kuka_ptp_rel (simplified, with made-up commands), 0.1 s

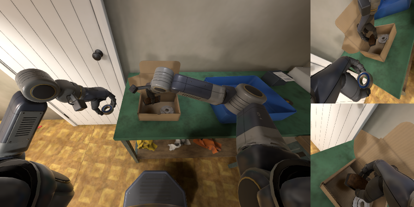R joints 17 83 -79 98 52 -84 61, 500 23 127, 0 0 -100, 96 29 0, 33, tips 14 22 125, 24 69 125, 6 70 125, -10 44 56, -22 42 51. L joints 70 67 -57 122 80 -92 7, 400 221 172, 0 0 -100, -82 57 0, 43, tips 14 -15 124, 24 -73 125, 6 -73 125, -10 -43 56, -22 -42 51. Torso joints 495. Base. Head 0 50. Camera 111 2 552, 64 0 -77, 0 -100 0

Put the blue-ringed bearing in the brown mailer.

R: PTP_REL {A1 -0.38, A2 0.04, A3 -0.09, A4 -0.26, A5 -0.24, A6 -0.19, A7 0.31}
R: GRIP(17.7)
L: GRIP(28.4)
